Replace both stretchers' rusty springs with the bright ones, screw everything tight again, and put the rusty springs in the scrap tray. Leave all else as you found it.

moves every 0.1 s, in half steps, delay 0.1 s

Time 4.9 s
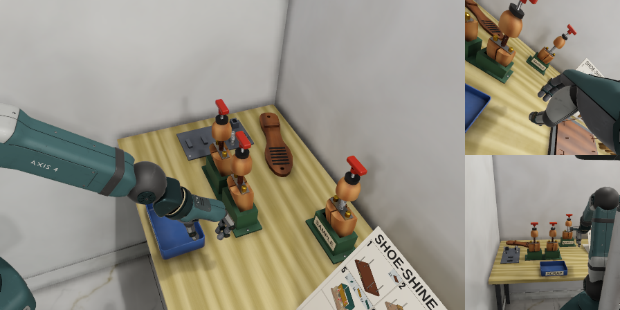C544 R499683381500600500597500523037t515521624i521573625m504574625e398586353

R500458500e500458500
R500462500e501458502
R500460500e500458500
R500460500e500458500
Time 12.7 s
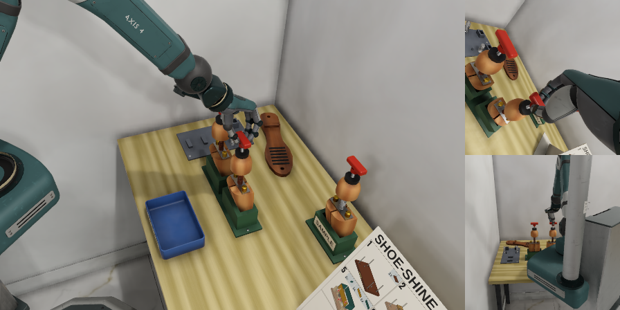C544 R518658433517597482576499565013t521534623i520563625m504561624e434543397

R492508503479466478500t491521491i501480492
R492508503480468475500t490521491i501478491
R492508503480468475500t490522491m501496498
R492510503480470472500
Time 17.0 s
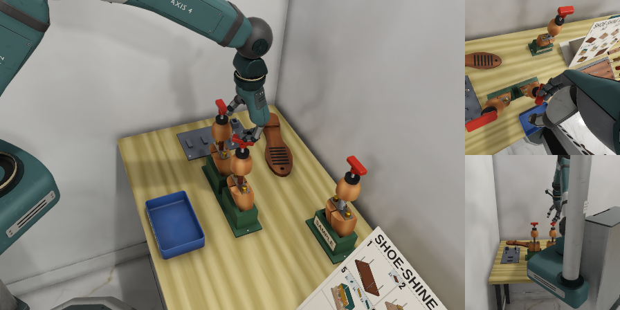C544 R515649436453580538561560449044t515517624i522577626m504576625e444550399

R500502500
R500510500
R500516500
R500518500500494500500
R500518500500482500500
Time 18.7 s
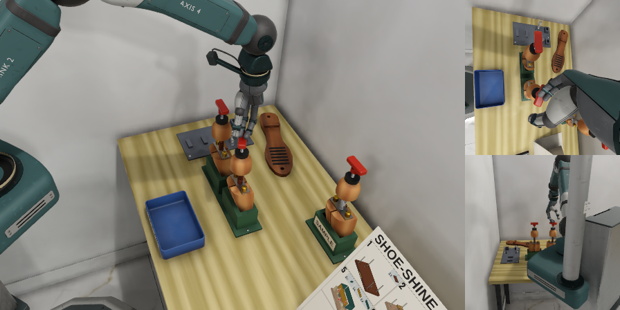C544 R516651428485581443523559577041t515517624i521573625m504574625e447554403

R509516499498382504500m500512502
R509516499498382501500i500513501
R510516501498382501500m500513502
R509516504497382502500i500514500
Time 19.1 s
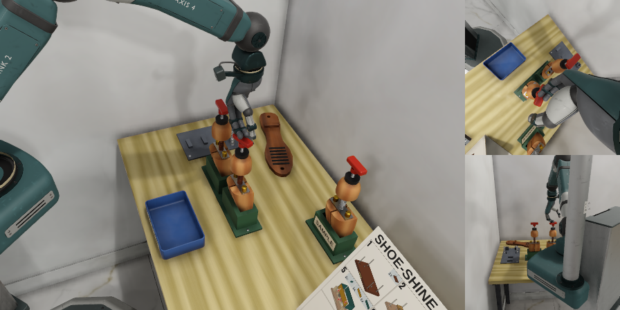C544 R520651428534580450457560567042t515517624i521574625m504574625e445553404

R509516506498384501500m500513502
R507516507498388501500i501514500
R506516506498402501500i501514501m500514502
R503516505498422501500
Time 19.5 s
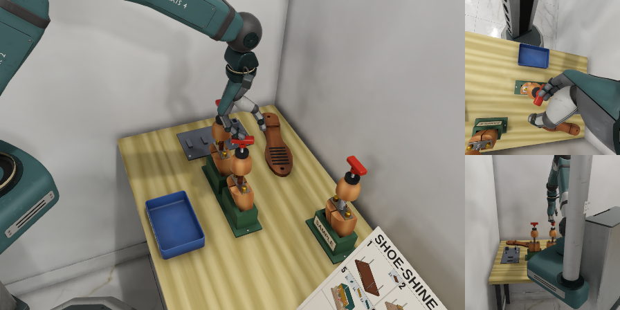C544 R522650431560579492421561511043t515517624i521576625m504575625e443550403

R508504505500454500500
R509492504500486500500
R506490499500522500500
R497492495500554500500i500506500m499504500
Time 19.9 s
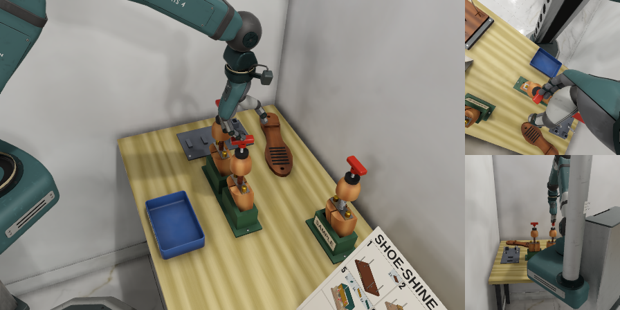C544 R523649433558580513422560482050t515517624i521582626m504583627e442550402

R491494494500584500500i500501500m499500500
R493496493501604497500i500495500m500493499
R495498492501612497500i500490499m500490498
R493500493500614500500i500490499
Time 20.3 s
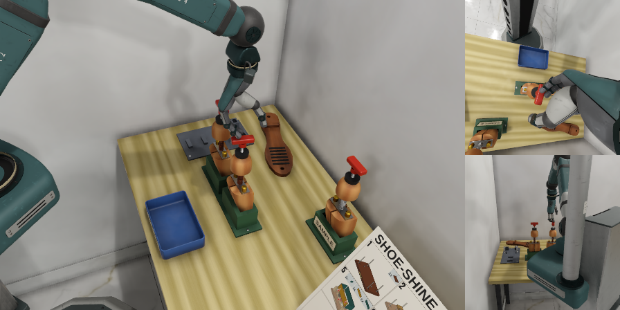C544 R522648430557580480425560527054t515517624i522586626m504585627e443550403

R490502495500616500500m500495499
R491502496500616500500
R490500499500616500500
R491500501500616500500
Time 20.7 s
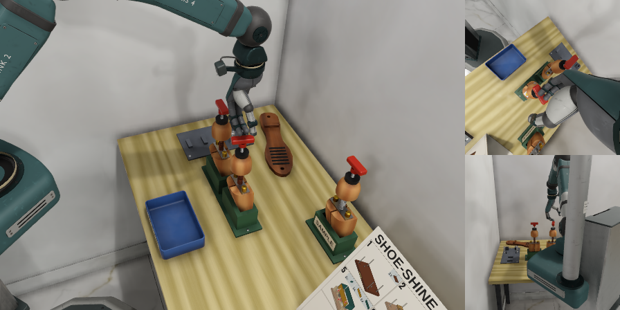C544 R519648428522580444471560574044t515517624i521576625m504577625e445552403

R492502505500616500500
R492502505500616500500
R493500507500616500500
R495500508500616500500
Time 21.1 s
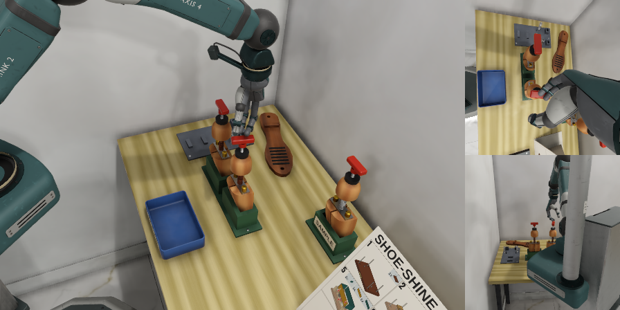C544 R515648428472580447537560571044t515517624i521576625m504576625e447554403

R496502509500616500500
R497502511500616500500
R501500509499616498500
R503500508500616500500
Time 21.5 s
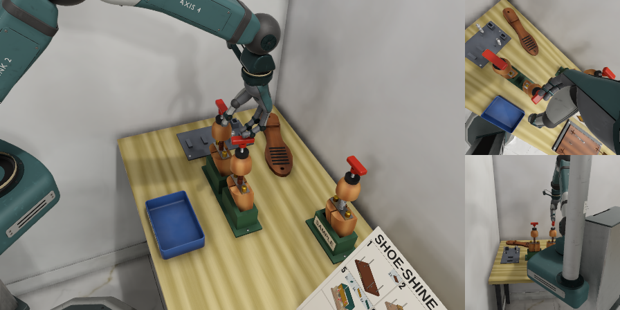C544 R513648432441580487578561518044t515517624i521576625m504576625e447553401

R505500508500616500500
R505502508500616500500
R509500506499616498500
R508502505500616500500
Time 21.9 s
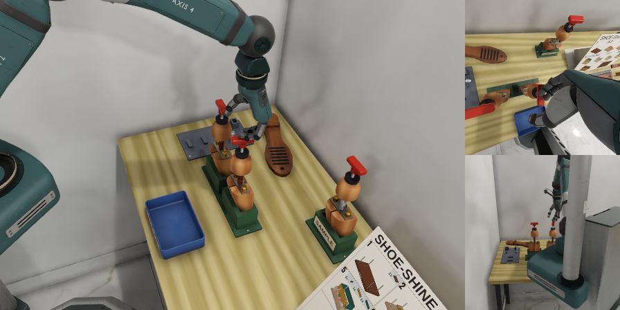C544 R514648436451580536564560452044t515517624i521576625m504576625e444550399

R508502502500616500500
R510500501500616500500
R511500498500616500500
R510502496500616500500
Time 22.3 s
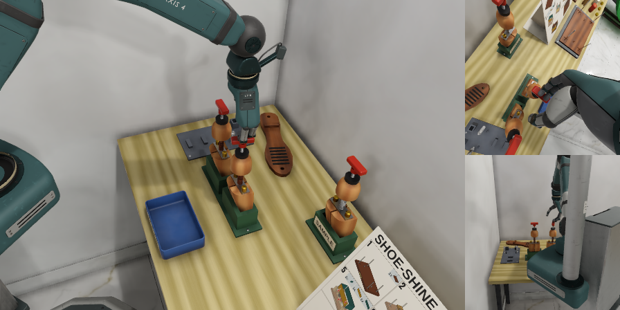C544 R518648437495580560506560420044t515517624i521576625m504576625e442548399

R507502496500610500500
R506500494500600500500
R503500493500578500500
R502502496500554500500
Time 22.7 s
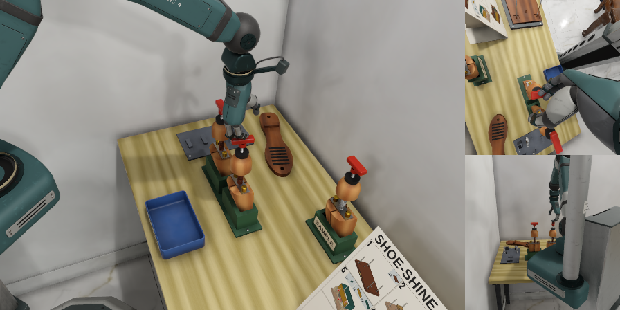C544 R522648435540580545447560441044t515517624i521576625m504576625e441548401

R502500499500528500500
hold
hold
hold
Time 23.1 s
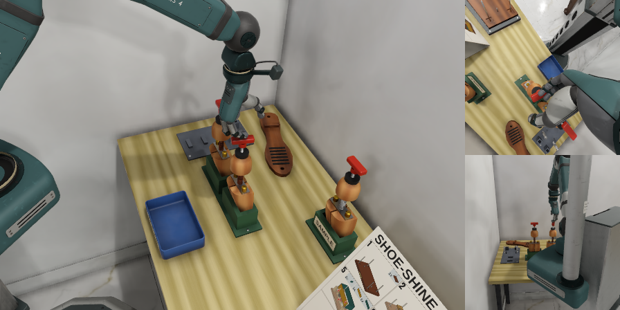C544 R522649435550580533433560456044t515517624i521576625m504576625e441548401

R499510498
R499518498500498500500
R500520500500492500500
R500516500500484500500
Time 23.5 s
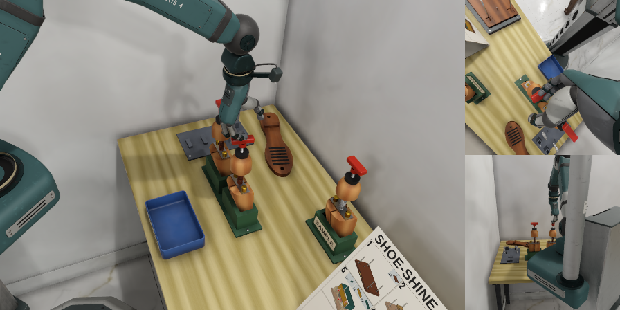C544 R522650434550580534434560456043t515517624i521576625m504576625e441549401

R499516503500460500500
R500514507500432500500i499504501m501505502
R498514508500408500500i499505501m501507502
R496512509502392499500i499506501m501508502
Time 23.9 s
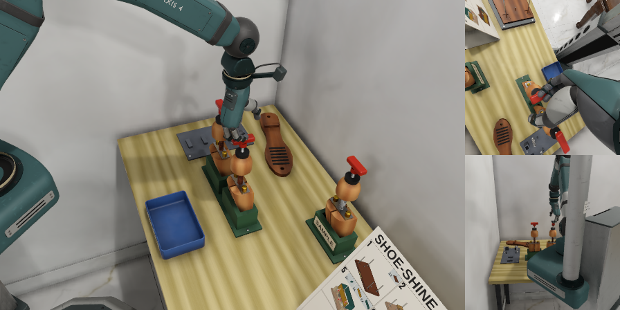C544 R521651435538580546449560438040t515517624i522572625m504571624e442549401

R494514506502386499500i499507501m501509502
R492514505502384499500i499507501m501509502
R492514505502382499500i499508501m501510502
R490514504502382499500i500509501m501510502
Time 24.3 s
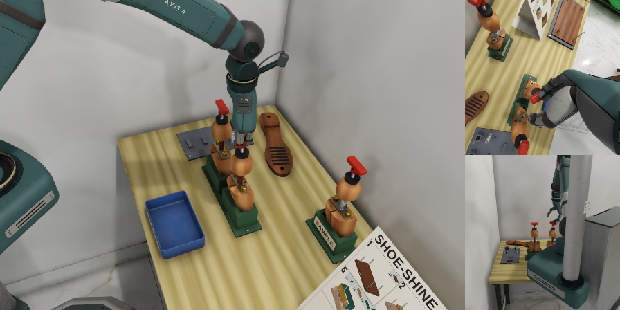C544 R518651436492580560509560421040t515517624i521573625m504573625e443550400

R491514501502384499500m501510502
R492516498500384500500i500509501m501510502
R491516496500382500500i500509501
R492516495500382500500m501510502
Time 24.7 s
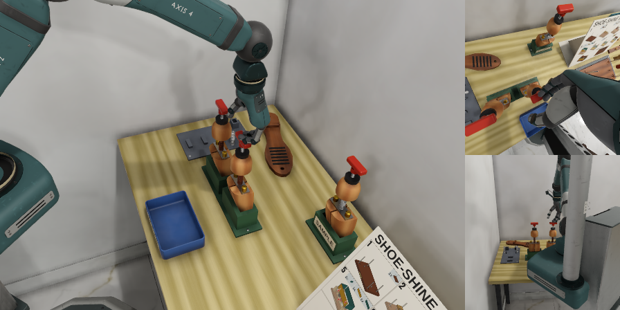C544 R515650435451580534566560455042t515517624i521574625m504574625e446551400

R493516493498384501500i500510501m501511502
R495516492498382504500
R497516492498382504500
R499516491498384504500i500511501m501511502
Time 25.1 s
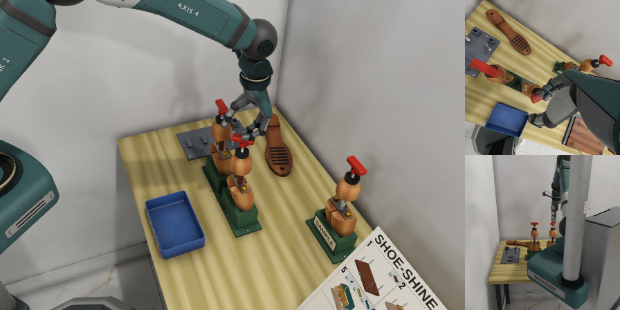C544 R513650432443581485578559521042t515517624i521574625m504575625e447553401

R502516492498384504500m501512502
R504516491498382504500
R505516492498382504500i500512500
R507516493498384504500
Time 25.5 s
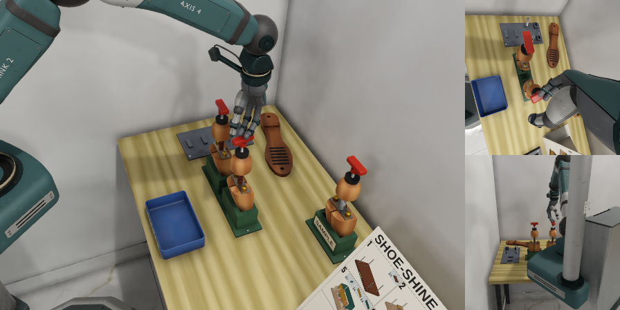C544 R515650428474581447536559572042t515517624i521574625m504575625e448554403

R508516495498384504500
R508516497498382504500m501512502
R509516499498382504500i499511501
R510516501499384503500
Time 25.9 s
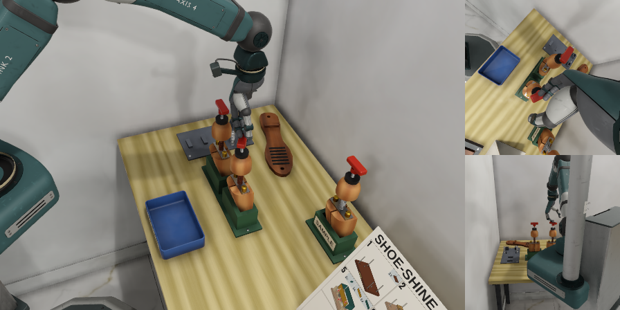C544 R519650428524580445470560574043t515517624i521576625m504576625e446553404

R509518504498382501500i499511501
R508518505498384501500
R506518506498392501500
R506516506498402501500
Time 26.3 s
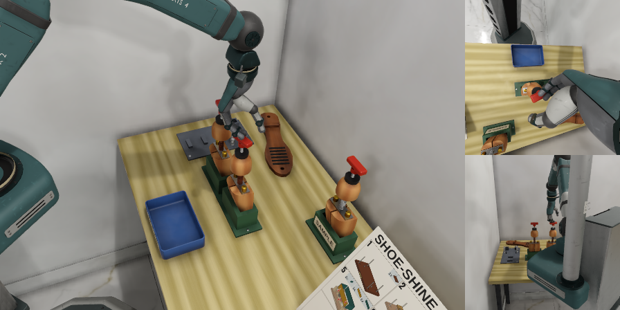C544 R522650430558579481425561526044t515517624i521576625m504576625e443551403

R506512506498428501500m500512501
R508504505500456500500
R507496503500490500500
R504490500500518500500m500508501
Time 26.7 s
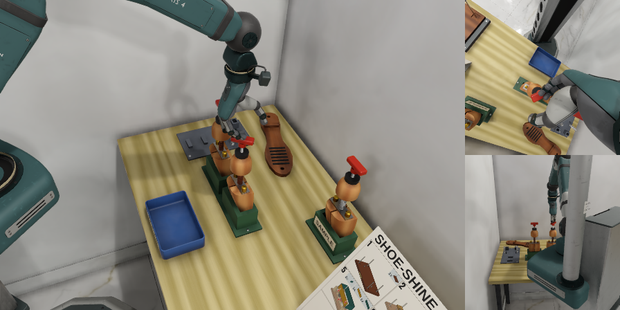C544 R523649433559580512422560483047t515517624i521578626m504579626e442550402

R499490494500552500500m500504501
R492492491500582500500i500501500m500498500
R490494492500602500500i501492500m500492499
R493498493500610500500i501490499m500491499
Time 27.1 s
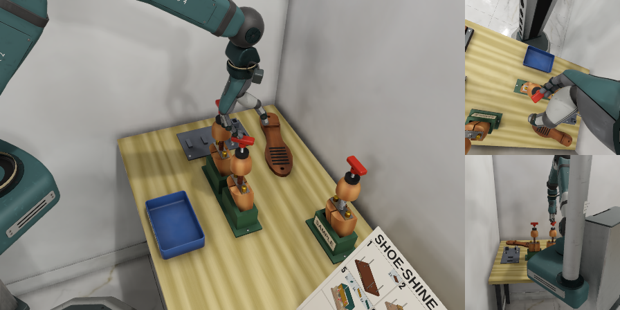C544 R523647431559580492421560511054t515517624i520586626m504586627e442550403

R494502494500614500500m500493499
R492504495500614500500
R491502496500614500500
R490502499500614500500
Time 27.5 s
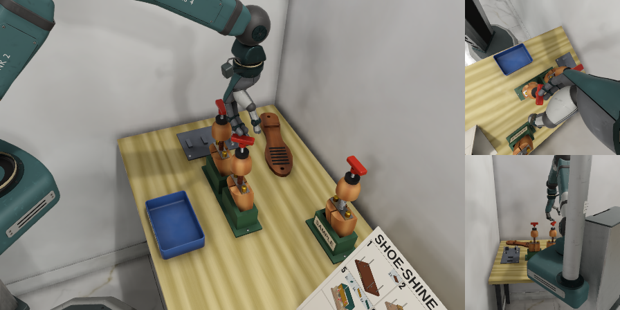C544 R520647428534580450455560566045t515517624i521577625m504577625e445552404

R491502501500616500500
R492502503499616498500
R492502505500616500500
R493502507500614500500
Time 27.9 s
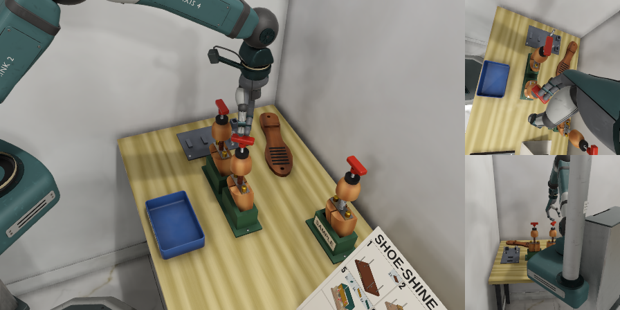C544 R516648428484580442520560577045t515517624i521577625m504577625e447554403

R495502508500614500500
R496502509499614498500
R496500509499614498500
R499500510499614498500
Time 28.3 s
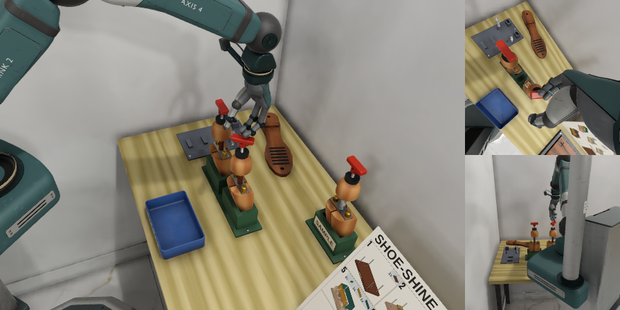C544 R514648431446579473571561536045t515517624i521577625m504577625e447553401

R503502508500608500500
R504502507500600500500
R503500505500578500500
R503500505500552500500
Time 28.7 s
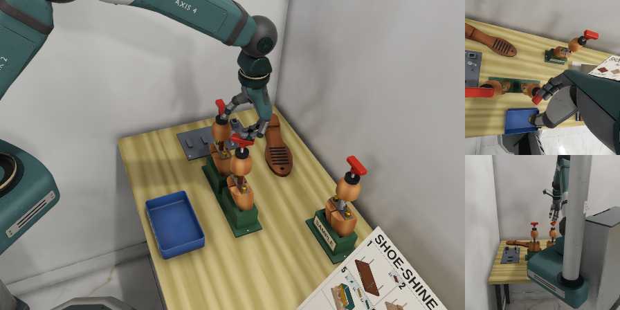C544 R514648434443580520575561473045t515517624i521577625m504577625e445551400

R502500503500526500500
hold
hold
hold
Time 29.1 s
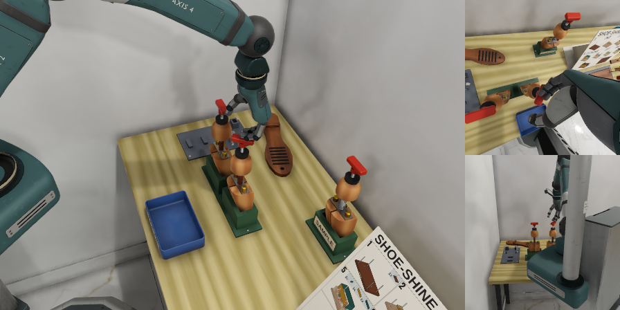C544 R514648435449580533566560456045t515517624i521577625m504577625e445551399

R498508501500504500500
R498516501500506500500
R500518500
R499518498502494499500
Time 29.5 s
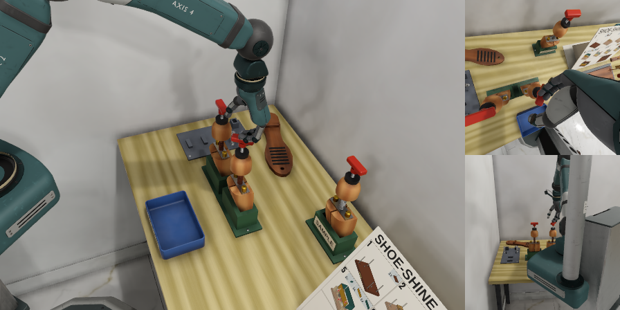C544 R514650436450580534565560454043t515517624i521575625m504575625e445551400

R496516498500470500500
R494514499498444501500
R495512496498416501500i499505501m500506501
R494512494498396501500m500507502
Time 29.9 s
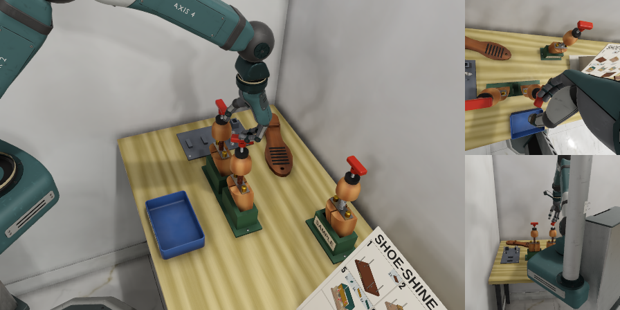C544 R514651434444580519577559475040t515517624i521572624m504571624e446552400

R493512493498386504500i499507502m500508502
R496512490498384504500m500509502
R499512491498382504500i500508502m500510502
R501512490498382504500i500510501m500510502
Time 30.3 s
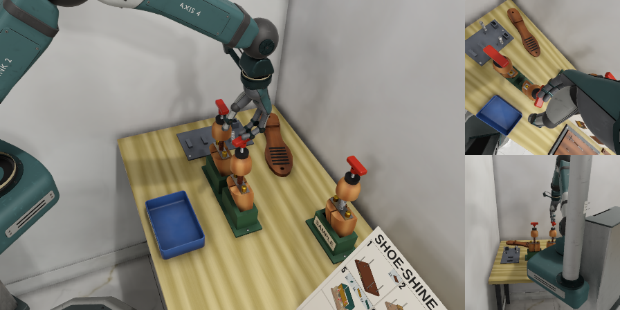C544 R514651431449581471571559539040t515517624i521572625m504572624e448554401

R502512492498382504500m500511502
R505514492498382501500i500511501m500511502
R507514493498382501500i500511501m500512502
R508514495498382504500i501512501
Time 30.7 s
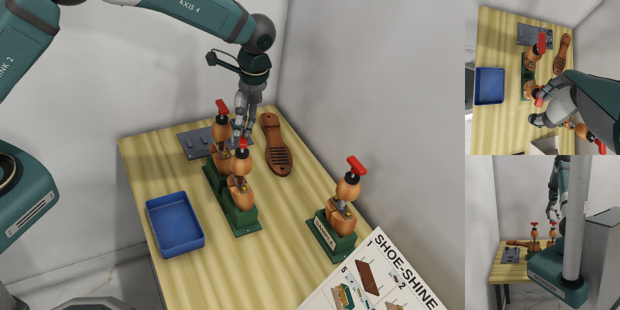C544 R516650428489581442517559579041t515517624i521572625m504573625e447554403

R510514496498382504500i501513501m500512502
R511514498498380504500i501513501m500513502
R510514501498382501500i500514500
R509514504498384501500m500513502
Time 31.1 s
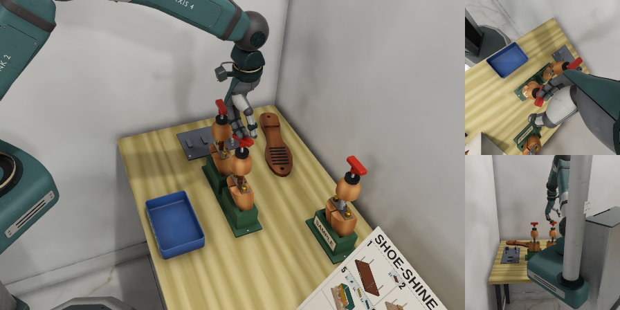C544 R520650428538580453451560563042t515517624i521574625m504575625e445553404

R509516506498384501500i500514500
R507516507498384501500m500513502
R505516508498398501500i500513501
R504514507498418501500i500513501
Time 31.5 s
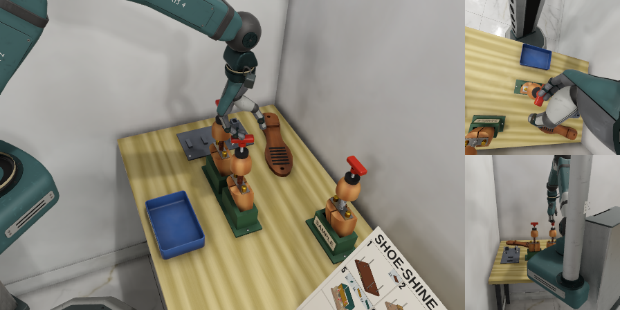C544 R522650431561579496421561506043t515517624i521575625m504575625e443550403

R508504505498448501500m500513503
R509494504i500513501
R504490500500518500500
R498490497500548500500i500507500
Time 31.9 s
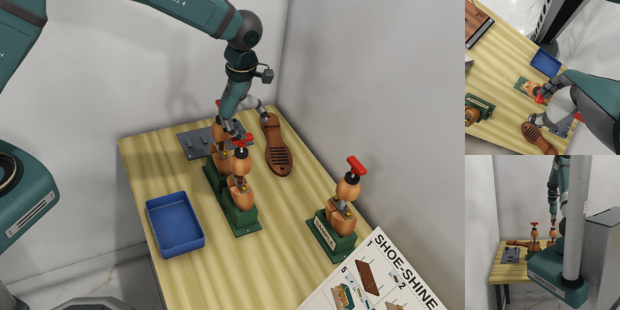C544 R523648433559580513422560483051t515517624i521583626m504583627e442550402

R491492494500578500500i500502500m499502500
R492496491501600497500i500494500m500495499
R493498493501610497500i500490500m500490498
R494500494500616500500i500490499m500491498
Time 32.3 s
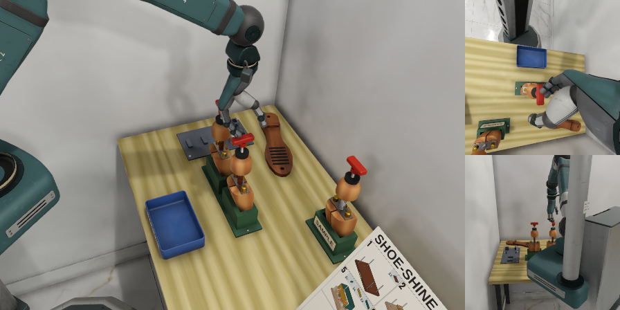C544 R522647430556580477427560531052t515517624i521584626m504584627e442550403

R492502495500618500500
R491502496500616500500m500497499
R489500497500616500500
R488500500500616500500
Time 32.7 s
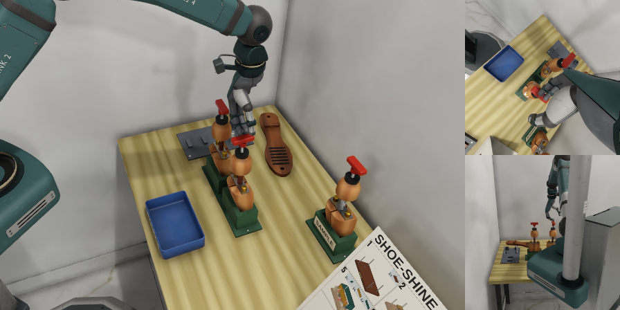C544 R519647428518580443476560576044t515517624i521576625m504577625e445552403

R490502504500616500500
R493502507500616500500
R493500507500616500500
R494500506500616500500
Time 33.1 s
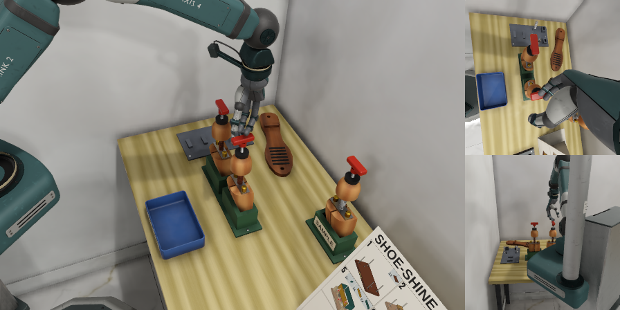C544 R515647429468580449542560568044t515517624i521576625m504576625e447553403

R495500508500616500500
R499502510500616500500
R502502511500616500500
R502502511500616500500
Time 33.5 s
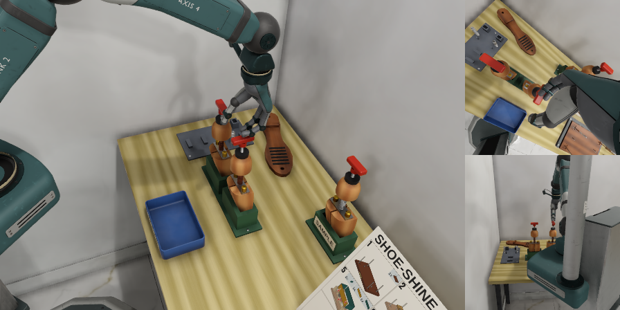C544 R513648432440580491579561512044t515517624i521576625m504576625e446553401

R504500510499616498500
R504500507500616500500
R508500505500616500500
R509502504500616500500
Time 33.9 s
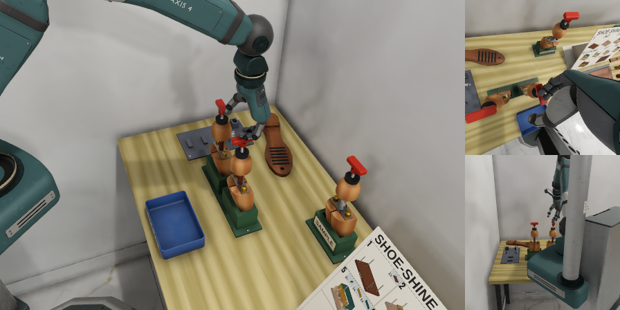C544 R514648436454580539560560448044t515517624i521576625m504576625e444550399

R509502504500616500500
R510502501500616500500
R509500499500616500500
R510500496500616500500
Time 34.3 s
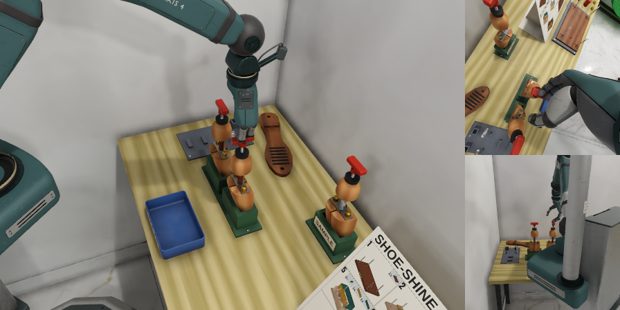C544 R518648437500580560500560420044t515517624i521576625m504576625e442548399

R507500496500610500500
R506502494500600500500
R504502495500578500500
R502502496500552500500
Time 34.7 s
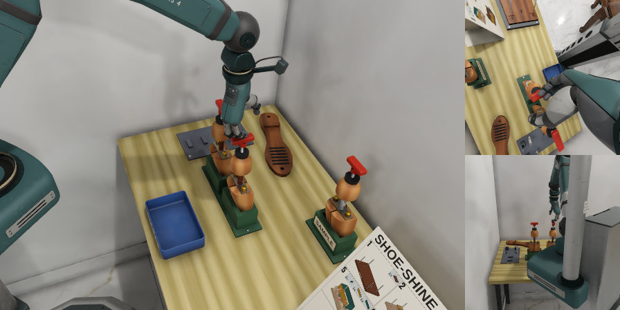C544 R521648435542580543444560443044t515517624i521576625m504576625e440548400

R501500497500526500500
hold
hold
R500500500500500500500
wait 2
R502508499
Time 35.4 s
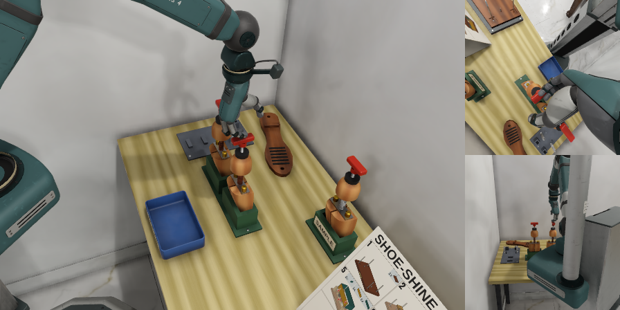C544 R522648435549580535435560453044t515517624i521576625m504576625e441548401

R503518501
R501520502500492500500
R498516501500480500500
R499516503500456500500m500503501
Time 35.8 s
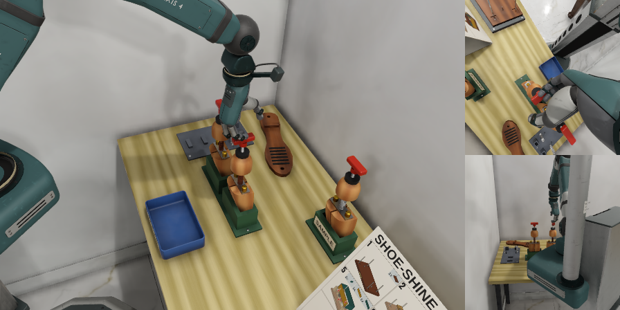C544 R522650435547580537437560451041t515517624i521574625m504572624e441549401

R500514507500428500500i500504501m500506502
R498512508500404500500
R495512508502388499500i500506501m501509502
R493512507502382499500i500507501m501509502
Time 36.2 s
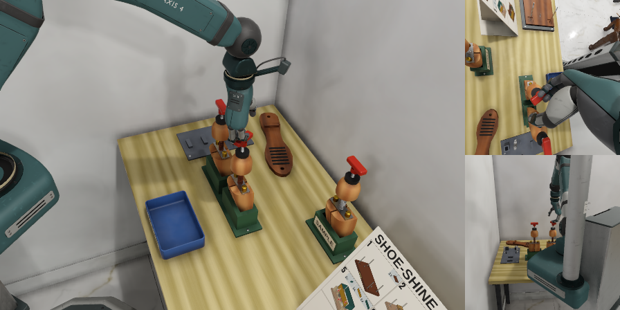C544 R520650436519580557473560425040t515517624i521573625m504571624e442549400

R492512505502382499500m501510502
R492514503502382499500i499507501m501510502
R491514501502380499500i499508502m501510502
R490514499500380500500m501511502
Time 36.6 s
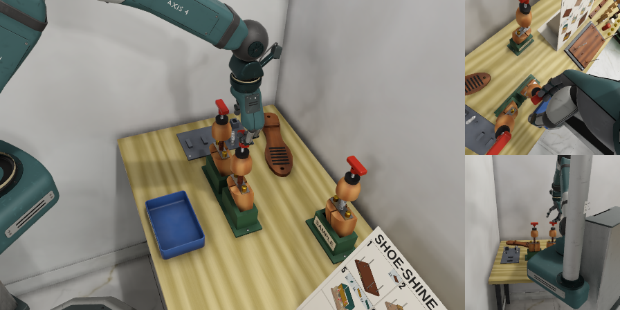C544 R516650436469580552540560431041t515517624i521574625m504573625e444550399

R491516496500380500500i500508501
R492516495500380500500i500509500m501511501
R493516493498380501500i500510500
R495516492498380501500
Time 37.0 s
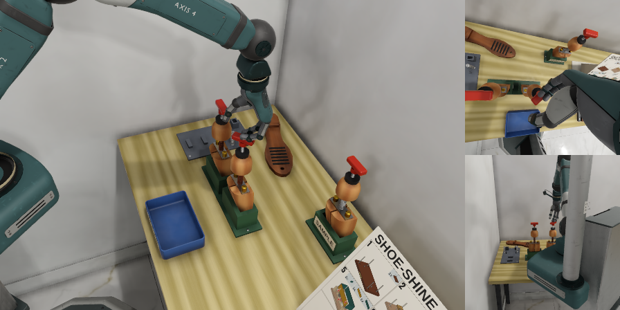C544 R514650434442581510580559488042t515517624i521574625m504574625e446552400

R496516490498382504500i500510501m500511502
R499516491498382504500
R502516492498380504500i500511501m500512502
R504516491498380504500
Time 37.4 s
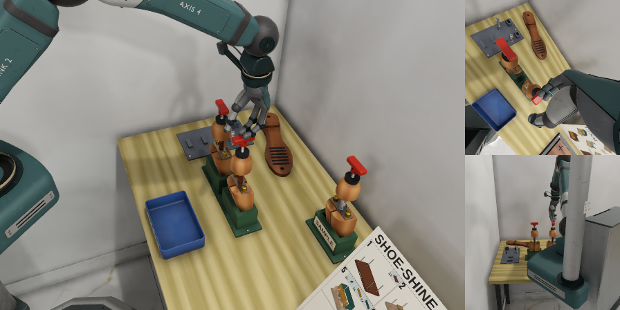C544 R514650430456581462562559552042t515517624i521574625m504575625e448554402

R505516492498382504500i500512501
R506516494498390504500m500512502
R507516493498402504500
R507508493498430504500i500512501m500512502
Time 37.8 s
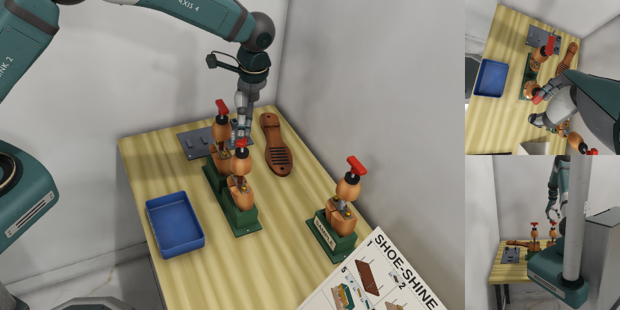C544 R517650428499580440504560580043t515517624i521575625m504575625e447554403

R506500494499460503500i500512501m500512502
R503492498499482503500i500511500
R499486503499492503500
R499488503i500505499m500504500
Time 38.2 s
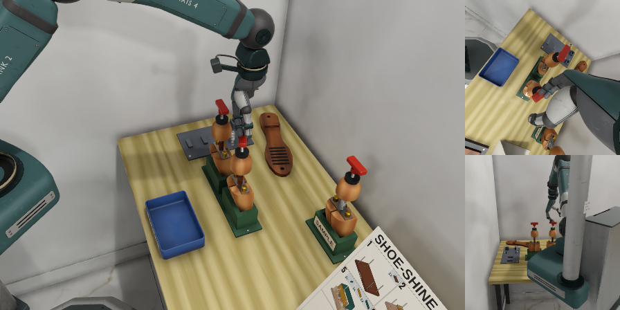C544 R519648427514580441482560578052t515517624i521584626m504584627e446553403

R498494501500500500500i500495500m500495499
Ri500491500m500491499
R500500500i500491500m500491499
hold
